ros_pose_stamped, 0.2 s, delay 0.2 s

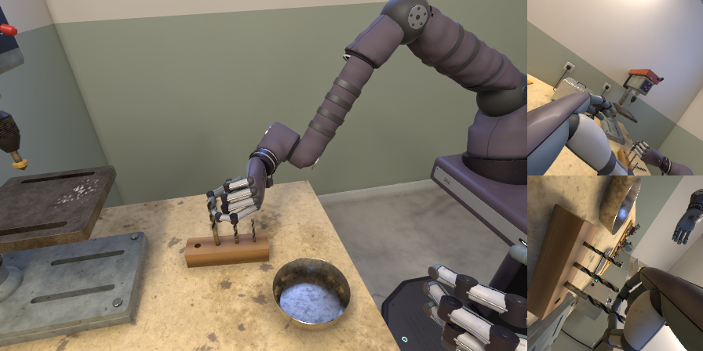R 821 -45 138, 96 24 -16, -25 97 -4, 0, tips 17 30 122, 17 50 123, 7 38 65, -9 37 57, -23 35 52. L 547 279 287, 32 -93 -20, -93 -26 -25, 114, tips 15 24 137, 21 -109 141, 4 -109 141, -13 -110 136, -28 -111 118. Camera 775 425 519, -12 -83 -55, -98 17 -4
right_pose: {position: {x: 0.8213, y: -0.0452, z: 0.1382}, orientation: {x: -0.108, y: 0.753, z: 0.067, w: 0.645}}
right_gripper: {position: 0.0000}
right_thumb: {thumb_x: 0.0166, thumb_y: 0.0302, thumb_z: 0.1217}
right_index: {index_x: 0.0172, index_y: 0.0498, index_z: 0.1229}
right_middle: {middle_x: 0.0067, middle_y: 0.0379, middle_z: 0.0653}
right_ring: {ring_x: -0.0090, ring_y: 0.0366, ring_z: 0.0572}
right_little: {little_x: -0.0234, little_y: 0.0354, little_z: 0.0521}
left_pose: {position: {x: 0.5473, y: 0.2793, z: 0.2871}, orientation: {x: 0.567, y: -0.528, z: 0.557, w: 0.299}}
left_gripper: {position: 0.1142}
left_thumb: {thumb_x: 0.0151, thumb_y: 0.0244, thumb_z: 0.1374}
left_index: {index_x: 0.0211, index_y: -0.1093, index_z: 0.1406}
left_middle: {middle_x: 0.0040, middle_y: -0.1093, middle_z: 0.1405}
left_ring: {ring_x: -0.0126, ring_y: -0.1100, ring_z: 0.1359}
left_little: {little_x: -0.0280, little_y: -0.1111, little_z: 0.1181}

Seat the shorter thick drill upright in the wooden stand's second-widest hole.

right_pose: {position: {x: 0.8214, y: -0.0452, z: 0.1297}, orientation: {x: -0.109, y: 0.756, z: 0.067, w: 0.641}}
right_thumb: {thumb_x: 0.0166, thumb_y: 0.0353, thumb_z: 0.1193}
right_index: {index_x: 0.0181, index_y: 0.0430, index_z: 0.1189}
right_middle: {middle_x: 0.0068, middle_y: 0.0379, middle_z: 0.0652}
right_ring: {ring_x: -0.0090, ring_y: 0.0366, ring_z: 0.0571}
left_pose: {position: {x: 0.5473, y: 0.2792, z: 0.2871}, orientation: {x: 0.567, y: -0.528, z: 0.557, w: 0.299}}
